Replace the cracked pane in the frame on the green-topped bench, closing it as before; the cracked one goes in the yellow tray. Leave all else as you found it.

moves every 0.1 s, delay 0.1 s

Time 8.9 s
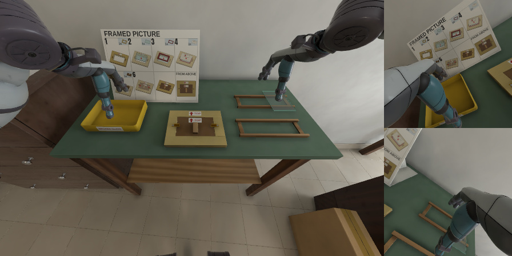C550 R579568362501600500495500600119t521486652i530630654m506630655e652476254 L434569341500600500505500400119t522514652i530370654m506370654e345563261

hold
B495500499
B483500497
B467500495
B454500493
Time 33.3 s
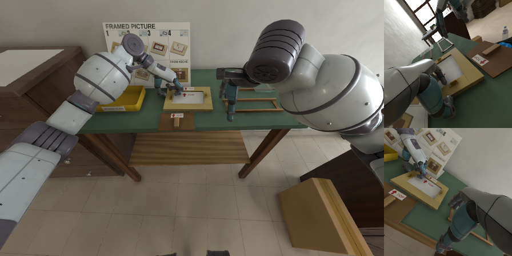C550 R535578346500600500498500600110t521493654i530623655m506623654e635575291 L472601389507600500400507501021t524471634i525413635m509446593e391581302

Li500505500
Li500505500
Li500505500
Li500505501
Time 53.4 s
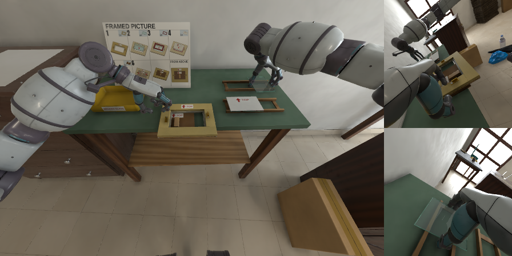C551 R598594412501600504600499502096t521500654i530616655m506617654e626535309 L464592349512599500401512496019t524469633i525414636m509445593e364584275

R500477500m500492500
R500479500
R500490500
hold
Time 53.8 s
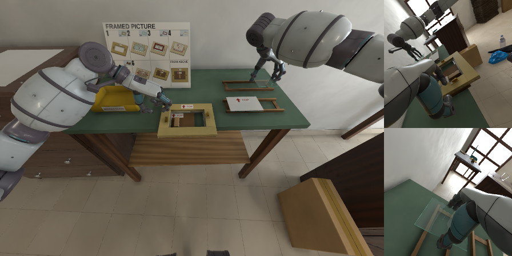C550 R598587412501600505600499502096t521499654i529616655m505616654e626531309 L464593349512599500401512496019t524469633i525414636m509445593e364584275

hold
hold
hold
R482494488499492498500 Lt501502500i500499499
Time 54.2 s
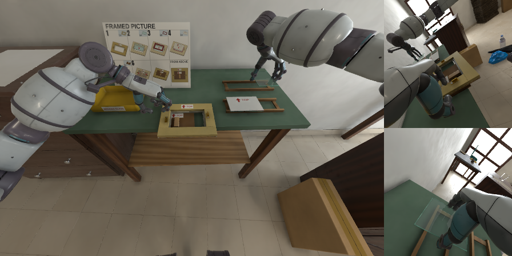C551 R598586412501600504600499502096t521499654i529616655m505616654e626531309 L464593349512599500401512496019t524469633i525414636m509445593e364584275

R463490477498485496500e506492495 Lt500505500i499495499
R455488472498481496500e505490496 Lt500506500i499494500
R456490471497481496500e503489497
R457493471497481496500e500482499
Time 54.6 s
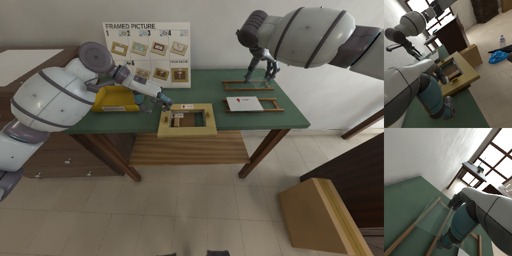C550 R584582403506600503597494524096t522499654i529616655m505616654e628529308 L464593349512599500401512496026t524474633i525409635m509445593e364584275

R457497471497481497500e500482499
R457497471497481497500e497487501
R456497471497481496500e495484502
R456496471497481496500e491478504
